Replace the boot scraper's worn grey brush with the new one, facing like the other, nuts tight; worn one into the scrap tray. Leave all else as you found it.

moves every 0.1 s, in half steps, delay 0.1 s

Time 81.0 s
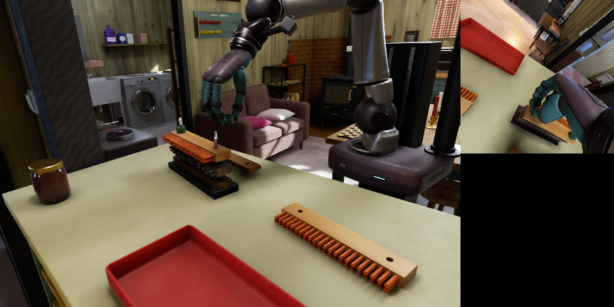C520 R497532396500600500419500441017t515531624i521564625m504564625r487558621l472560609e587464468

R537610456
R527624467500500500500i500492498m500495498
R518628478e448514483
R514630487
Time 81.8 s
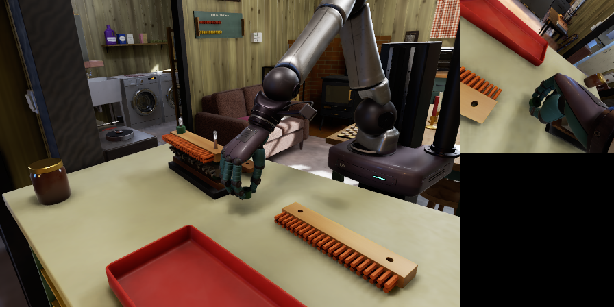C520 R503571388500600500419500441017t515531624i521563625m504563625r487558621l472560609e573468460

R501528502
hold
hold
hold
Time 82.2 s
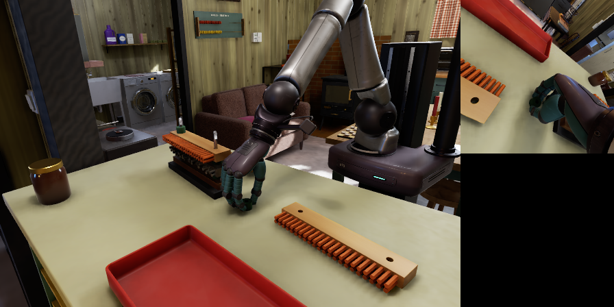C520 R503575388500600500419500441017t515531624i521563625m504563625r487558621l472560609e572469458

hold
hold
hold
R499498503
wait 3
Rt500509498i500495499m500497499
R501498502t500503500i500498500m500499500
Rt500499500i500501500m500501500r500501500l500501500
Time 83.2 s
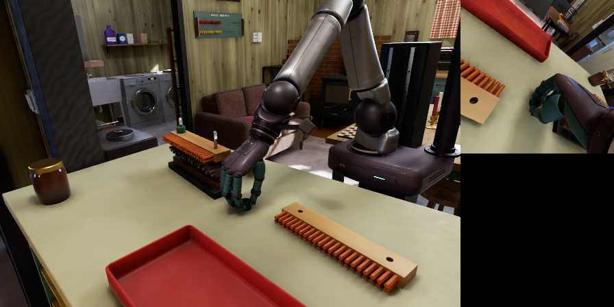C520 R503575388500600500419500441018t515531624i522564625m504563625r487558621l472560609e572469458

R501496502t500497500i500503500m500503500r500504500l500504500
R501486502t500495500i500505500m500505500r500506500l500506500
R501470502t500492500i500508500m500508500r500510500l500510500
R500442504r500511500l500511500
